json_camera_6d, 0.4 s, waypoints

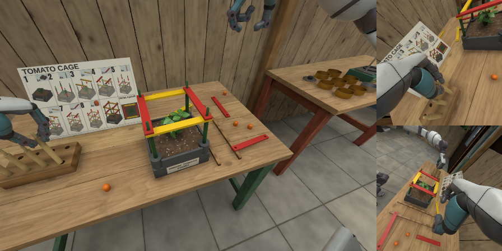R 182 -292 457, 0 73 68, -98 15 -16, 24, tips 24 28 133, 25 89 135, 9 55 92. L -448 38 435, -1 75 66, -33 62 -71, 5, tips 21 -43 153, 33 -69 154, 9 -69 154. Base. Head -32 43. Camera 493, 0 -73 -68
{"right": {"position": [0.182, -0.292, 0.457], "rotation": [0.216, 0.666, -0.714, -0.976, 0.147, -0.159], "gripper": 0.024, "thumb": [0.024, 0.028, 0.133], "index": [0.025, 0.089, 0.135], "middle": [0.009, 0.055, 0.092]}, "left": {"position": [-0.448, 0.038, 0.435], "rotation": [0.944, 0.222, -0.242, -0.329, 0.620, -0.713], "gripper": 0.005, "thumb": [0.021, -0.043, 0.153], "index": [0.033, -0.069, 0.154], "middle": [0.009, -0.069, 0.154]}, "base": [0.000, 0.000, 0.000], "head": [-0.563, 0.754]}

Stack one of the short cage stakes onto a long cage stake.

{"right": {"position": [0.182, -0.292, 0.457], "rotation": [0.216, 0.666, -0.714, -0.976, 0.147, -0.159], "gripper": 0.023, "thumb": [0.024, 0.027, 0.133], "index": [0.025, 0.089, 0.135], "middle": [0.009, 0.055, 0.092]}, "left": {"position": [-0.382, -0.018, 0.390], "rotation": [0.945, 0.222, -0.242, -0.328, 0.620, -0.713], "gripper": 0.000, "thumb": [0.022, -0.050, 0.151], "index": [0.032, -0.065, 0.153], "middle": [0.009, -0.067, 0.153]}, "base": [0.000, 0.000, 0.000], "head": [-0.561, 0.753]}
